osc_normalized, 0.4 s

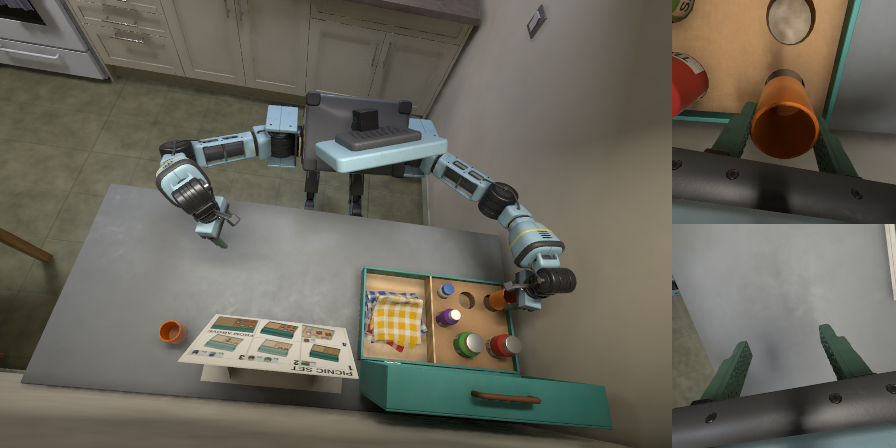R 460 -388 184, 3 24 -97, 99 -16 -1, 72. L 630 509 138, 0 1 -100, -97 24 1, 57. Base. Camera 858 -191 1111, -43 13 -90, 1 99 13

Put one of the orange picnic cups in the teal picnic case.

[0.000, 0.000, 0.000, 0.000, 0.000, 0.000, -0.31, -0.001, -0.006, -0.026, 0.000, 0.000, 0.000, 0.02, 0.000, 0.000, 0.000]
